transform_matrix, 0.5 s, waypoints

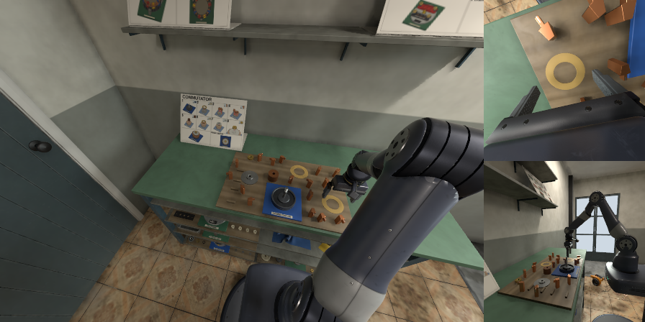R 480 -161 70, 0 0 -100, -2 100 0, 107. Base. Camera 20 170 690, 68 15 -72, 22 -98 0
matrix: -1.000 -0.018 -0.001 0.480 -0.018 1.000 -0.001 -0.161 0.001 -0.001 -1.000 0.070; gripper: 0.107
base: 0.000 0.000 0.000

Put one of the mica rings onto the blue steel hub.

matrix: -1.000 -0.017 0.005 0.479 -0.017 1.000 -0.002 -0.159 -0.004 -0.002 -1.000 0.023
